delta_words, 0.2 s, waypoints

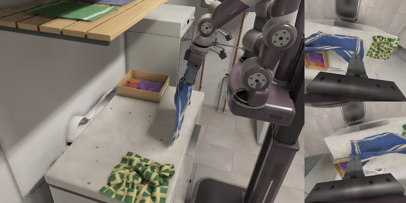R 248 470 1125, -16 99 6, -34 0 -94, 3. L 162 469 894, -16 99 6, -35 0 -94, 2. Base. Camera 812, 1 54 84, 100 -2 0

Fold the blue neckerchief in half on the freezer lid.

R right 10 down 2 near 4 cw 1 tipright 1 close 1 L right 10 down 2 near 4 tipnear 1 tipright 2 close 2 B500500500
